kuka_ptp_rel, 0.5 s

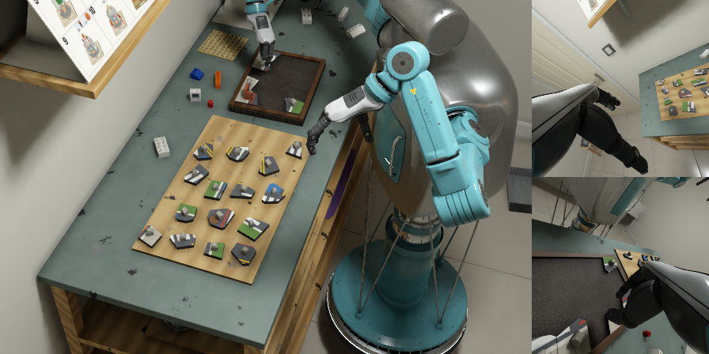R joints 112 88 -113 89 -51 83 80, 370 -459 105, 2 2 -100, -7 100 2, 13, tips 15 27 124, 15 66 125, 6 44 74. L joints 135 61 -63 107 98 -115 48, 387 310 475, 0 0 -100, -100 0 0, 96, tips 15 12 123, 21 -106 124, 4 -106 125. Torso joints 271. Base. Camera 781 1353 1509, -16 -68 -72, -98 21 2

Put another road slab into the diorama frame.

R: PTP_REL {A1 3.32, A2 -7.05, A3 -4.19, A4 20.11, A5 -2.49, A6 -13.47, A7 16.05}
R: GRIP(13.1)
L: PTP_REL {A1 0.07, A2 -0.04, A3 0.02, A4 -0.10, A5 0.01, A6 -0.06, A7 -0.04}
